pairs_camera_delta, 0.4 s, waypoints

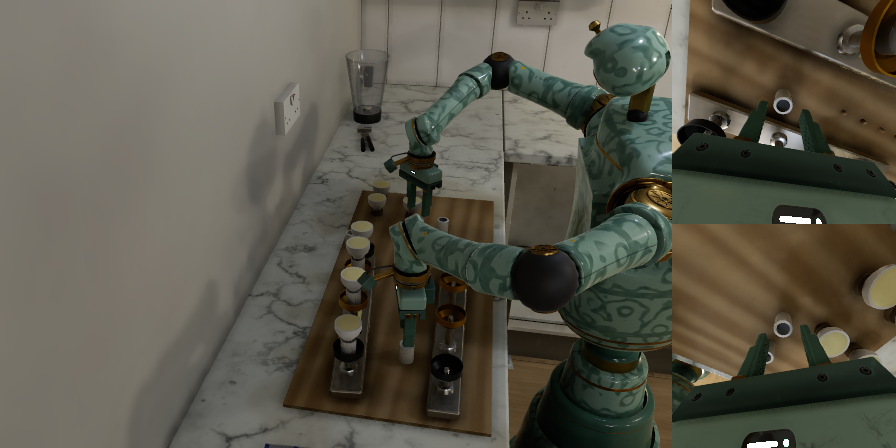R 211 -43 1708, 1 86 50, -56 -41 72, 45. L 137 207 1287, 0 86 51, 0 -51 86, 45. Base. Camera 1821, -1 -86 -51

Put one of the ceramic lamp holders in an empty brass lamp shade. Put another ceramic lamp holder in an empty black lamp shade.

R: position x=+0 y=+29 z=+16 rotation rx=+0.0 ry=-0.1 rz=+0.0 | L: position x=+1 y=+27 z=+15 rotation rx=+0.0 ry=+0.4 rz=-0.6 | base forward=+0 left=+0 turn_left=+0.0
